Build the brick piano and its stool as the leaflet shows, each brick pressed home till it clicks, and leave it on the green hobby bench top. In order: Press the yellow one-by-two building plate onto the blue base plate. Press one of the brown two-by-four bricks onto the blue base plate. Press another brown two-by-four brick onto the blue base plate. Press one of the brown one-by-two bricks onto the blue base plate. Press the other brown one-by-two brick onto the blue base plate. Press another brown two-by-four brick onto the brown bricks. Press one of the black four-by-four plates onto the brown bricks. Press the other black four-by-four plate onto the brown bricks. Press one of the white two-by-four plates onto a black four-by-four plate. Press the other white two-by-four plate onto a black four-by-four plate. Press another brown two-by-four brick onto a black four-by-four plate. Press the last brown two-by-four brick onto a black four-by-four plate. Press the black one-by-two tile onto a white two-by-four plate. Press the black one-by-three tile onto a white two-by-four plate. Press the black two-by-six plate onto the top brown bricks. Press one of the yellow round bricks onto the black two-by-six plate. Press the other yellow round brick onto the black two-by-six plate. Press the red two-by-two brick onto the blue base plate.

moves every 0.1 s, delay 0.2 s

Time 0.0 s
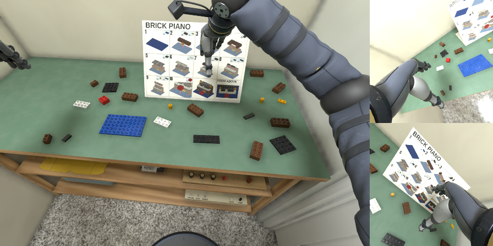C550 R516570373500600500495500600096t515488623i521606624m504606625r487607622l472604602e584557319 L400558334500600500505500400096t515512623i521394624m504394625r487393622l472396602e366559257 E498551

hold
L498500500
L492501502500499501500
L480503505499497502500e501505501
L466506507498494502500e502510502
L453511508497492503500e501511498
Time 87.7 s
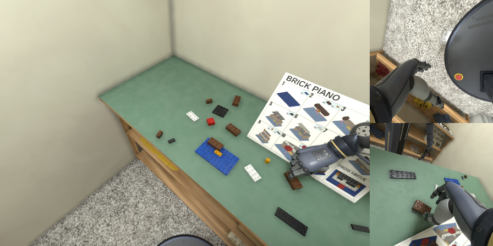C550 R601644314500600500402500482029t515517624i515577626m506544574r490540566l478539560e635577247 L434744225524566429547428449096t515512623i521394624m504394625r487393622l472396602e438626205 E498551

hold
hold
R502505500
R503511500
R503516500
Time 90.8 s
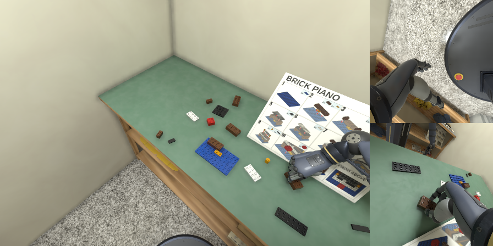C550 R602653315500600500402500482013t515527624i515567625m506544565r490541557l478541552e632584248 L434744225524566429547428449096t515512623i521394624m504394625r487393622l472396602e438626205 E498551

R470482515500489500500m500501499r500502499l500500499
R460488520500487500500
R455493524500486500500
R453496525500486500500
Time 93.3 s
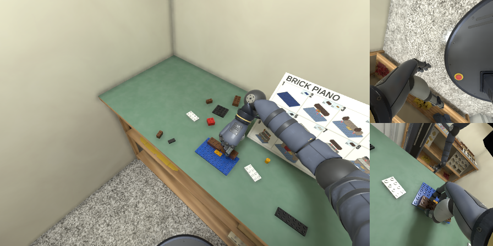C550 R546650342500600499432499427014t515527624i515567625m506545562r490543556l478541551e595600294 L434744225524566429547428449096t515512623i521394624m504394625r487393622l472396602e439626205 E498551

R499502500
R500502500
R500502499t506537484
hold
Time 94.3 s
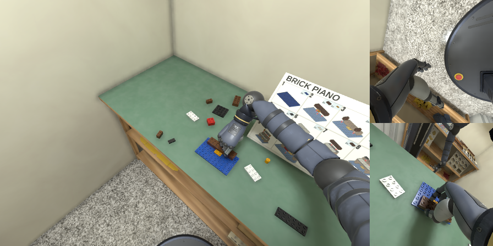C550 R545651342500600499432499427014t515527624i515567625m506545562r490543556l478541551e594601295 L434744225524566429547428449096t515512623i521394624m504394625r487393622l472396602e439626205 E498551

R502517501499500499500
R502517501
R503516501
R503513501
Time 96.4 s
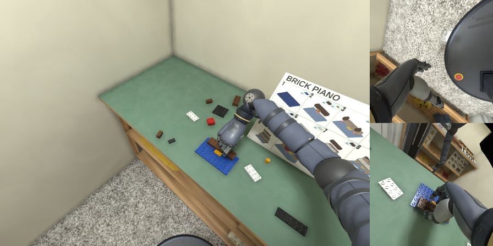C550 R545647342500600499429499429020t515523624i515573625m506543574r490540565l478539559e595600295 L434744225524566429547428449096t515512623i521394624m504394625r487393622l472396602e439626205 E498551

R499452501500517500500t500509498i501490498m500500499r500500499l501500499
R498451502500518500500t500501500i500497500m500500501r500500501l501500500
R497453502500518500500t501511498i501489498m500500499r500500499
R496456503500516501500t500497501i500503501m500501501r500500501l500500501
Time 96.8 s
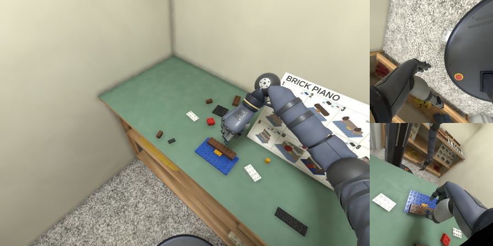C550 R544628342500600499415500447012t515527623i515567624m507543573r490540565l479539559e600597294 L434744225524566429547428449096t515512623i521394624m504394625r487393622l472396602e438626205 E498551

R495461504500514500500t501509498i501491498m500501499r500500499l500500499
R493469505500512500500t499494501i499505501m500500501r500500501l500500501
R490480508500510500500t500495501
R486489512500509500500l500500501
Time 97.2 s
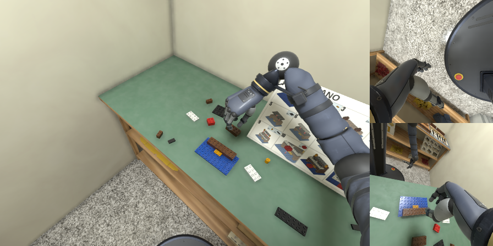C550 R542609344500600499405500468006t516532623i516562624m507544573r490540565l479539559e603593295 L434744225524566429547428449096t515512623i521394624m504394625r487393622l472396602e438626205 E498551

R480496517500510500500t500497501
R476500519500511500500
R477500518500510500500
R481500515501509500500
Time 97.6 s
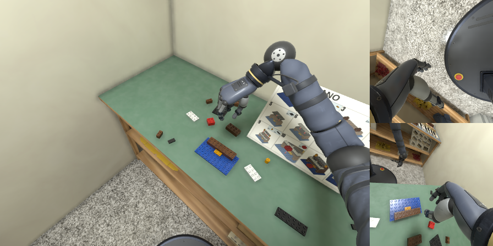C550 R535605350500600499402500482016t515525624i515568625m507543574r490540566l479539560e599591299 L434744225524566429547428449096t515512623i521394624m504394625r487393622l472396602e438626205 E498551

R487500510501506500500
R492500506500503500500
hold
R499500501501501501500
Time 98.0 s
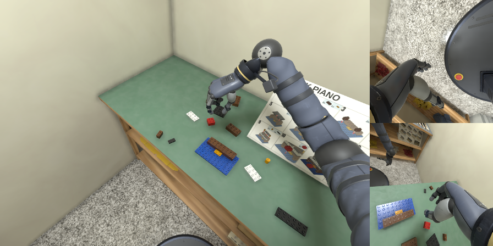C550 R528605355500600499400500493016t515525624i515568625m507543574r490540566l479539560e593591303 L434744225524566429547428449096t515512623i521394624m504394625r487393622l472396602e439626205 E498551

hold
R501500499500500500500
hold
R500500500 B500500502
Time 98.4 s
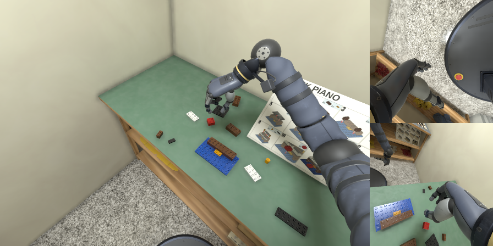C550 R527605356499600500400499495016t515525624i515568625m507543574r490540566l479539560e593591303 L434744225524566429547428449096t515512623i521394624m504394625r487393622l472396602e438626205 E498551

B500500511
B500500527
R498500500 B500500545
B500500558
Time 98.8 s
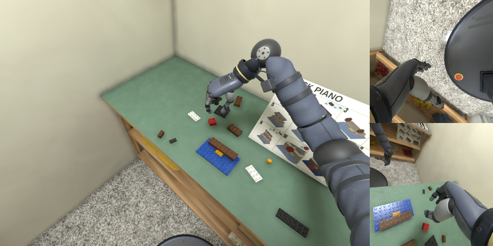C550 R527605356499600499400499495016t515525624i515568625m507543574r490540566l479539560e593591302 L434744225524566429547428449096t515512623i521394624m504394625r487393622l472396602e438626206 E498551

B500500562
R499500500 L500500499 B500500558
B500500548
B500500532
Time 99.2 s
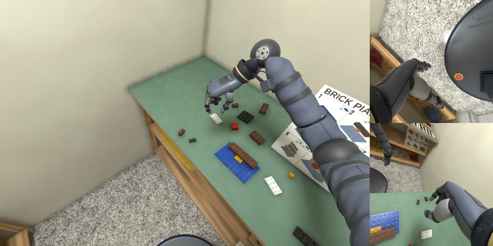C550 R527605356500600499400500495016t515525624i515568625m507543574r490540566l479539560e594591301 L434744225524566429547428449096t515512623i521394624m504394625r487393622l472396602e438626206 E498551

R502500500 L500500501
hold
hold
R501500499
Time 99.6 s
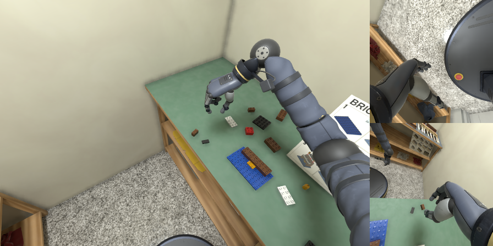C550 R527605356500600499400500495016t515525624i515568625m507543574r490540566l479539560e592591304 L434744225524566429547428449096t515512623i521394624m504394625r487393622l472396602e439626205 E498551

L500500500
hold
hold
hold
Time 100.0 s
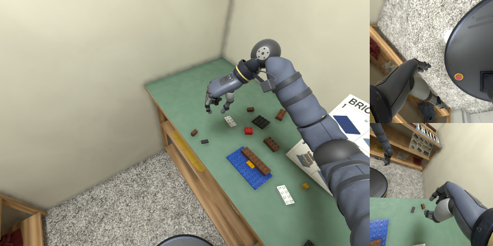C550 R527605356500600499400500495016t515525624i515568625m507543574r490540566l479539560e593591303 L434744225524566429547428449096t515512623i521394624m504394625r487393622l472396602e439626205 E498551

E490502
E465506
E432512
E401518
E384521
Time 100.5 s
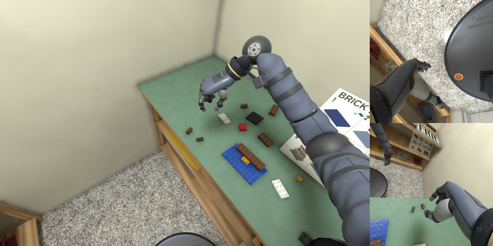C551 R518605357500600499401500487016t515525624i515568625m507543574r490540566l479539560e587591310 L435744220530566431551428453096t515512623i521394624m504394625r487393622l472396602e441626200 E493551

E384521
E402518
E435512
hold
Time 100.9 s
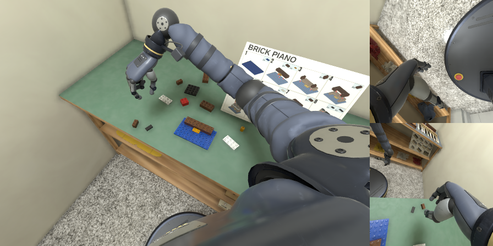C556 R460604353500600499418500443016t515525624i515568625m507543574r490540566l479539560e543589342 L448742193558566452567428481096t515512623i521394624m504394625r487393622l472396602e463624178 E466556

hold
hold
hold
hold
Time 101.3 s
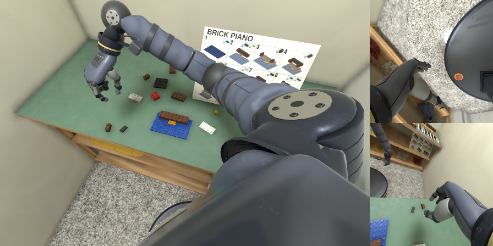C557 R441603345500600499428500430016t515525624i515568625m507543574r490540566l479539560e524589348 L456742185565566462569428493096t515512623i521394624m504394625r487393622l472396602e473624173 E457558

hold
R495499500500502500500
R489499500500504500500
R479498499500508500500
R471498499500512500500
R468497499500513500500
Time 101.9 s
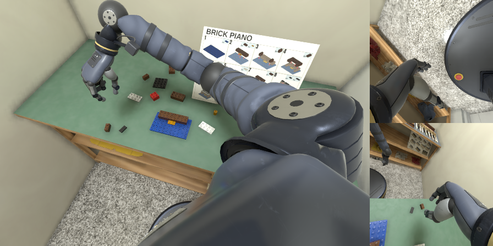C557 R438603345500600499426500432016t515525624i515568625m507543574r490540566l479539560e522589348 L456742185565566462569428493096t515512623i521394624m504394625r487393622l472396602e473624173 E457558

R470498499501512500500
R477505499501511501500
R483515500501511501500
R489530500500513500500
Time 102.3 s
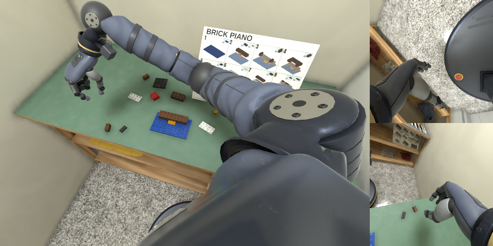C557 R426602344501600499416500446016t515525624i515568625m507543574r490540566l479539560e514587346 L456742185565566462569428493096t515512623i521394624m504394625r487393622l472396602e473624173 E457558

R492540500500516500500
R495547500500518501500
R496548499501519501500
R498546499501518500500
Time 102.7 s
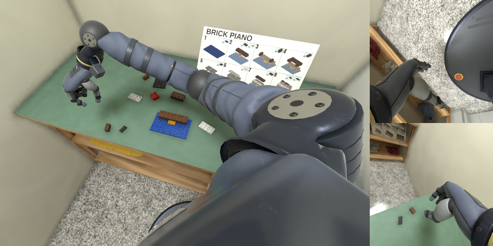C557 R420614344501600499407500464016t515525624i515568625m507543574r490540566l479539560e514593343 L456742185565566462569428493096t515512623i521394624m504394625r487393622l472396602e473624173 E457558

R499542499501517500500
R500536500501514500500
R500528500500510500500
R500519500500506500500
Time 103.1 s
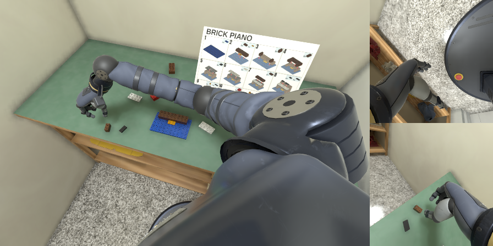C557 R419631344500600500401500487016t515525624i515568625m507543574r490540566l479539560e518602337 L456742185565566462569428493096t515512623i521394624m504394625r487393622l472396602e473624173 E457558

R500512500
R500506500
hold
hold
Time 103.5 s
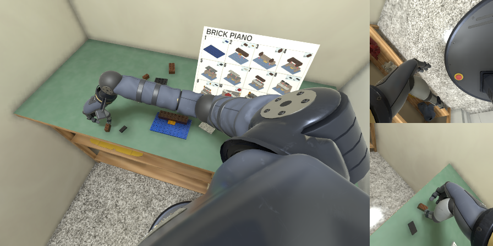C557 R419642344500600500400500500016t515525624i515568625m507543574r490540566l479539560e520606333 L456742185565566462569428493096t515512623i521394624m504394625r487393622l472396602e473624173 E457558

hold
R502505499
R503511498500500501500
R502516499
R501518500t500503500i500498500
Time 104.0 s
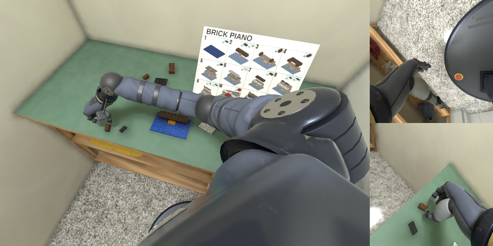C557 R419644344500600500400500500016t515525624i515568625m507543574r490540566l479539560e520607333 L456742185565566462569428493096t515512623i521394624m504394625r487393622l472396602e473624173 E457558

R500513500t500506499i500496499m500500499r500500499l500500499
R500508500t500504500i500498500m499500500r500500499
Rt500504500i500497500r499500500
R500502499t500503501i500498501r500500501l501500500
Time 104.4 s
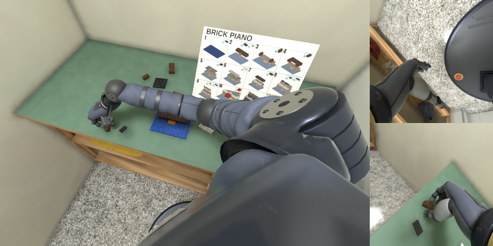C557 R420650344500600500400500500012t515527624i515566625m507543574r490540566l478539560e522608331 L456742185565566462569428493096t515512623i521394624m504394625r487393622l472396602e473624173 E457558

Rt500504500i500496500
R500501500t500505500i500496500
Rt500505500i501495500
Rt500501500i500497500
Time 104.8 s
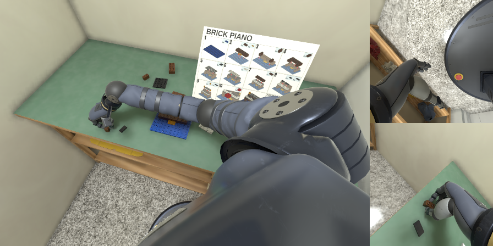C557 R419651343500600500400500500006t515532625i515564625m506543574r490540566l479539559e521609331 L456742185565566462569428493096t515512623i521394624m504394625r487393622l472396602e473624173 E457558

Rt501506498i501494498m500500499r500500499
Rt501512495i502488495m501500497r500500497l500500498
Rt502518493i503484494
Rm500500497r500500497l501500497
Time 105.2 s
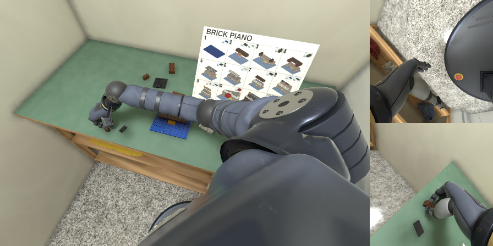C557 R419651344500600500400500500003t515534625i516561626m506543574r490540566l479539559e521609331 L456742185565566462569428493096t515512623i521394624m504394625r487393622l472396602e473624173 E457558

R501497500m500500497r500500497
R501492500t501516495m500500497r500500497l501501497
R507487501500501500500m500500497r500500497
R517483502500503500500
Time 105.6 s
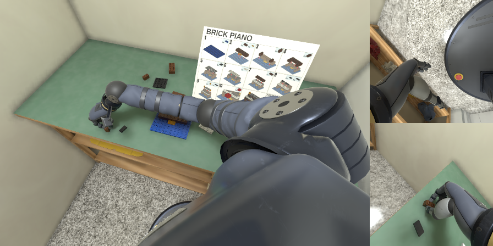C557 R420651343500600500400500500001t516535624i517560625m506543570r490540562l479539556e522609331 L456742185565566462569428493096t515512623i521394624m504394625r487393622l472396602e473624173 E457558

R531484504501505500500m500500497r500501497l500500498
R544488506500506500500
R552492506500507500500t502515494m500500497r500501498l500500498
R554495507500507500500
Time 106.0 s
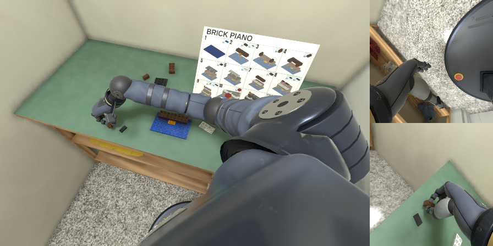C557 R427645345499600501400499504001t515536624i517561625m506544567r490540559l479540554e529609333 L456742185565566462569428493096t515512623i521394624m504394625r487393622l472396602e473624173 E457558

R554496507500507500500m500501498r499501498l500501499
R554496507499507499500
R550497506499507499500
R545500506500506500500t503515495r500502499l500501499
